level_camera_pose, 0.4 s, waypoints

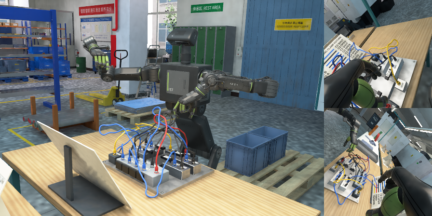R -318 180 1646, 15 94 -32, 58 -34 -74, 48, tips 14 3 124, 15 90 125, 6 43 75, -10 40 66, -21 39 59. L 123 372 1447, -6 99 10, 99 5 12, 49, tips 15 -15 124, 24 -79 126, 7 -79 126, -10 -40 66, -21 -39 60. Base. Camera 612, 1 23 97, 100 -3 0
R421545662515594468558466426048t500500500i500500500m500500500r500500500l500500500 L531593612494599510599505512049t500500500i500500500m500500500r500500500l500500500 B500500500

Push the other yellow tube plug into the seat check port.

R421545661i499500499m500500499l501500500 L542579602495599510600504509051t500501500i500499500m500499500
